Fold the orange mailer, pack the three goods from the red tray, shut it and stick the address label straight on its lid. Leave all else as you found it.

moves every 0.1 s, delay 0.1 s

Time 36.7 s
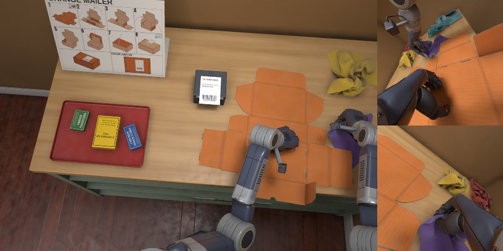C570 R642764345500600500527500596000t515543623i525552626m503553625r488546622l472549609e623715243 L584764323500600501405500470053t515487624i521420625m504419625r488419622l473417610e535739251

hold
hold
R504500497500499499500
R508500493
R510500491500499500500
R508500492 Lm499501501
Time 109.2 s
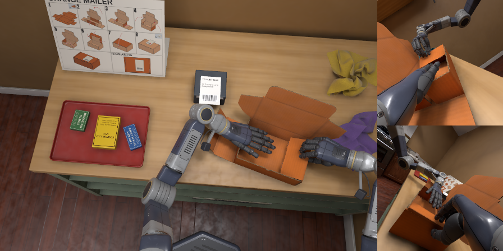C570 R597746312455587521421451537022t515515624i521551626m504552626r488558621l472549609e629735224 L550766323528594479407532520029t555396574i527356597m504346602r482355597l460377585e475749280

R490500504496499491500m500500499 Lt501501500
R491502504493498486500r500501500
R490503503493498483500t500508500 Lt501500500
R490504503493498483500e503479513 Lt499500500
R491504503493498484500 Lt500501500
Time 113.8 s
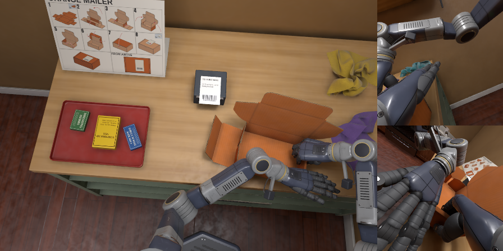C570 R598759311495600502404495527003t514529623i522547624m504547624r488557620l473549609e628725232 L598761279535586462408539505029t555396574i527356597m504346602r482355597l460377585e492756270

L498521502
R499512500 L498524501495500501500
L499525500493499498500
L500525500491498497500
L500524498490499499500
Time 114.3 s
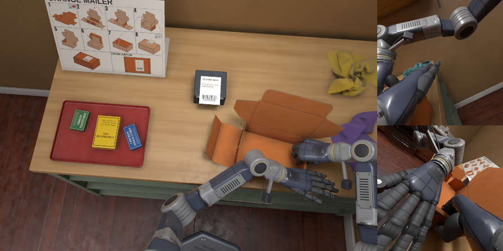C570 R598760311495600503404495527003t514529622i522547625m504548624r488557620l473549609e628725232 L598763281539586469410543506029t555396574i527356597m504346602r482355597l460377585e491757268

hold
hold
R500509500t502516496i497490496m501496498 L499524498489500500500
R501507500t501504499i499498499m500499499e502499498 L499525498489500501500
R501505500t500499500i501501500m500501500r500501500l500501500 L498526498489500502500l500501499
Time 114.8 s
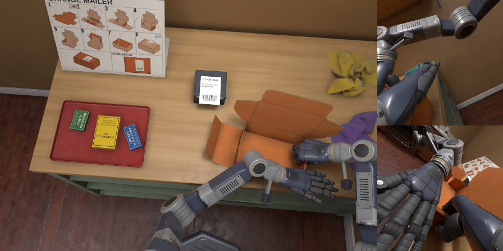C570 R598760311495600502404495527004t513529623i520548625m504548624r488557620l472549609e628725232 L598763281540587470410543506029t555396574i527356597m504346602r482355597l460377585e491757268

R502504500t501498500i502502500m500502500r500503500l500502500 L498526497489501502500
R503501499t501497500i501506501m500504500r500504500l500504500 L498526497l500500499
R504499499t501496500i501509500m500507500r500506500l500507500 Ll500501500
Rt501490501i502523499m500519501r500510501l500520500 L498525497487500502500l500499500
Rt501494501i500523497r500509501 L499524497l500499500
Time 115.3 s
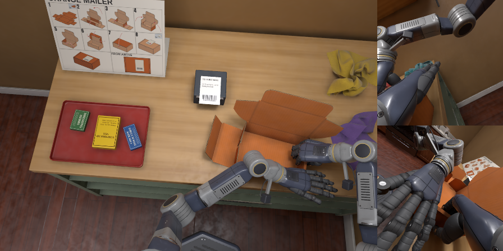C570 R599760310495600502404495527015t514524623i522554626m504555624r488563620l473555609e629725232 L597764281539588471410542507029t555396574i527356597m504346602r482355597l460378585e491757268

Rt500499501i499515499r500506501l500509500 L500520496487500501500
R500500502t500504501i498503501m500504500l500505500 L501514496
L501509496488500501500l500501501
L502503496
Ri500499500 L502498496491500500500l500501502
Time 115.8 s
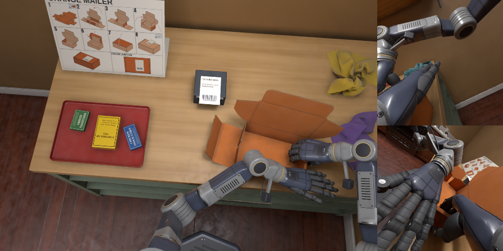C570 R599760310495600501404495527033t515522624i521571625m504570625r487570621l472572609e629725232 L598763281539586468410543506029t555396574i527356597m504346602r482355597l460377585e491757268

Rt500501500 L501492496l500501502
L499486495l500501501
L499483495
L498489496l500499499
L498496498
